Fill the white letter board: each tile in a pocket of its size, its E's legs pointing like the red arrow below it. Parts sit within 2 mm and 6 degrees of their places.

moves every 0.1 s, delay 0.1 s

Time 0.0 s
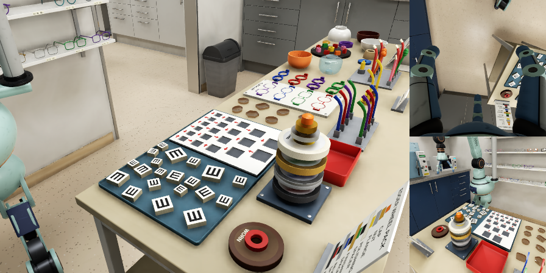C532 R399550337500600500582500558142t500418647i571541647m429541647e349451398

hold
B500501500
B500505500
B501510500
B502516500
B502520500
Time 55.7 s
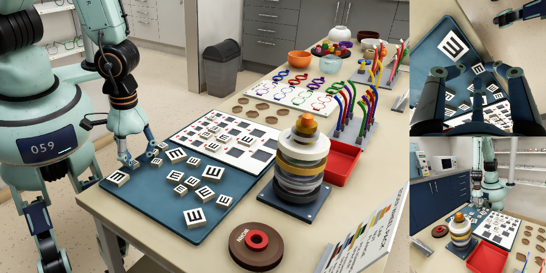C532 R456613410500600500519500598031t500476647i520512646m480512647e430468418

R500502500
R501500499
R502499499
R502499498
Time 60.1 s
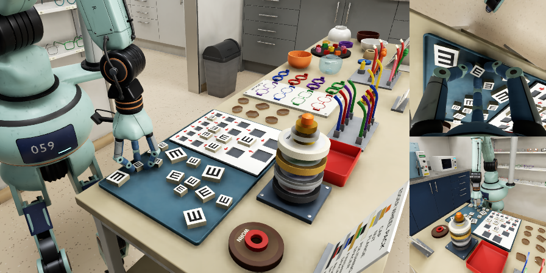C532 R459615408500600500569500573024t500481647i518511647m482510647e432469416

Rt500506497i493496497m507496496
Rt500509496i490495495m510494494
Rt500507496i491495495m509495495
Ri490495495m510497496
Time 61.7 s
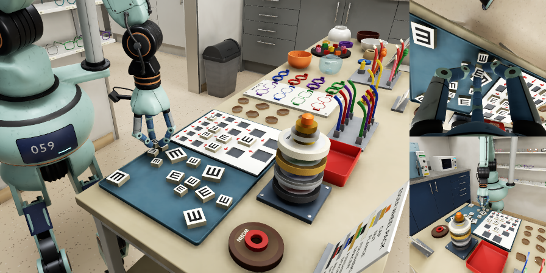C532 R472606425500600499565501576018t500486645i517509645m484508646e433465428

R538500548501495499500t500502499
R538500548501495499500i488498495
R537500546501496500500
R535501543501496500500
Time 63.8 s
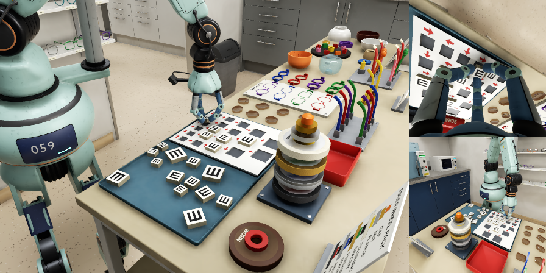C532 R499611460500600500562500578019t500485645i516510645m483509645e450478448

R500504500
R500505500500501500500
R499504500t500500499
R499503500
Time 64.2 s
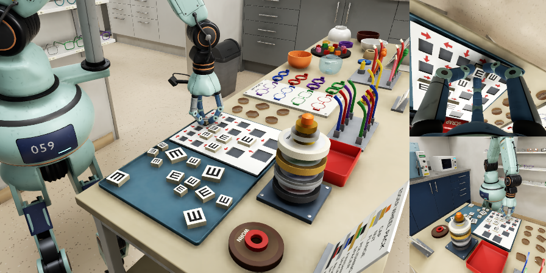C532 R499613460500600500565500576019t500486645i516510645m483509645e451479448

Rt500501500i491498497m509498497
Rt500500501i497499499m503500499
Rt500499501i501501500m499501500
Rt500497500i503502500m498502500
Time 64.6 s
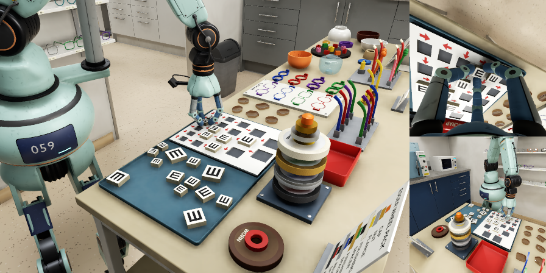C532 R499613460500600500565500576019t500485645i517510646m483508646e451479448

Rt500496500i503502500m497502500
Rm498502500
hold
hold
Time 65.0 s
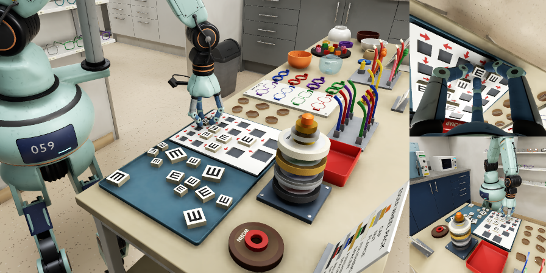C532 R499613460500600500565500576027t500481646i520512646m480511646e451479448

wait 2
R500499500
hold
Rt500497500i499500500
Rt500496501i500500501
Rt500496501m500501501
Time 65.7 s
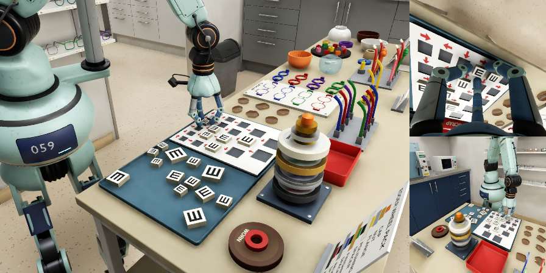C532 R499613460500600500565500576028t500480646i520512646m480511646e451479448

R500499500t500497501
R500497500i501500500
R500494500
R500490500
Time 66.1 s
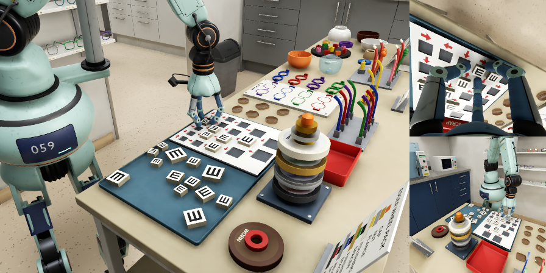C532 R499612460500600500565500576032t500476647i521512647m479512647e451478448

R500486499t500494500i505503500m495503500
R499486494500499500500t500492500i506504500m493504500
R497488487500497500500
R494492476500494500500t500497500
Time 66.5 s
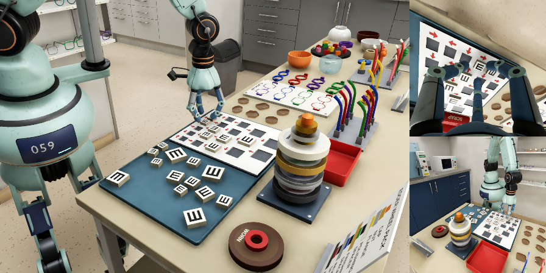C532 R499607458500600500564500577043t500470647i525515647m475514647e447474446

R491496465500492500500
R489499454500490500500i501500500
R486500447500489500500
R485500443500488500500
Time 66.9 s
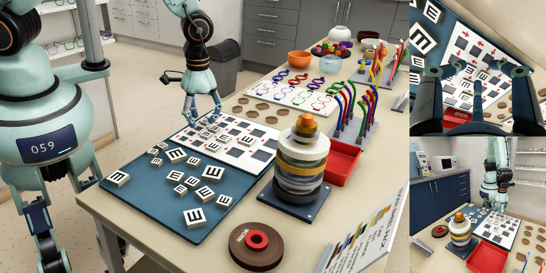C532 R495605441501600500553499585047t500468647i527516647m473516647e443472436

R485500441499487501500
R486501442499487501500
R486502443500487500500
R487505449500489500500
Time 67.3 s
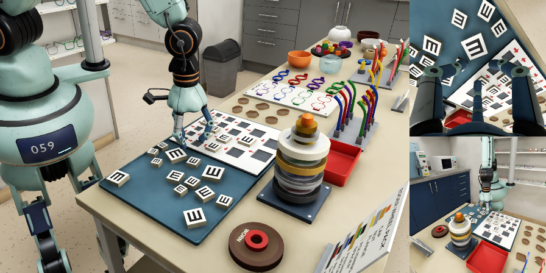C532 R488605416500600501536499593047t500468647i527516647m473516647e439472423

R489508456499491500500
R493511469499493500500
R495512480499495500500
R497510489
